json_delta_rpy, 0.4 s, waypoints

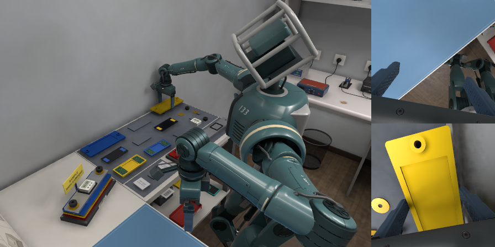R 476 -602 37, 0 0 -100, 82 -57 0, 86. L 274 370 260, 0 0 -100, 0 -100 0, 110. Base. Camera 254 886 849, 6 -84 -54, -100 -8 2

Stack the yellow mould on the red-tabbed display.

{"right": {"position": {"x": -16.2, "y": 42.1, "z": 66.9}, "rotation": {"roll": 0.2, "pitch": 0.0, "yaw": 0.0}, "grip": 0.70}, "left": {"position": {"x": -0.6, "y": 0.5, "z": -0.1}}, "base": {"forward": 0.7, "left": 0.0, "turn_left": 0.1}}
